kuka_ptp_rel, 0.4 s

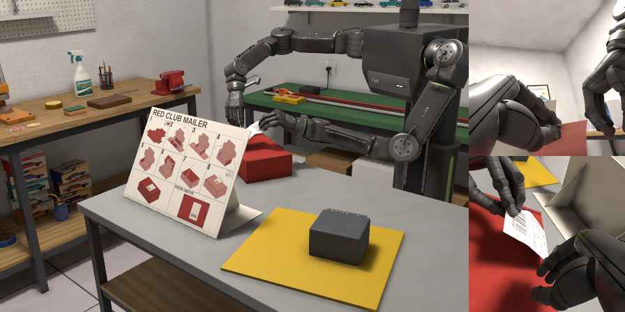R joints 96 58 -111 84 123 -46 -37, 564 -269 147, -10 8 -99, 65 76 0, 12, tips 13 27 105, 18 52 105, 3 52 105, -10 53 102, -23 54 92. L joints 24 -2 -60 86 100 37 -63, 534 -176 163, 73 -60 -34, -51 -15 -85, 0, tips 13 -32 104, 19 -39 104, 3 -44 104, -11 -42 102, -23 -43 91. Torso joints 766. Base. Camera 1342 1177 645, -43 -83 -36, -88 47 -4

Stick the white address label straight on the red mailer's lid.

R: PTP_REL {A1 -0.14, A2 -0.31, A3 -0.01, A4 -0.12, A5 -0.04, A6 0.21, A7 0.13}
R: GRIP(12.3)
L: PTP_REL {A1 1.00, A2 1.59, A3 -4.42, A4 -2.99, A5 -3.36, A6 3.88, A7 7.06}
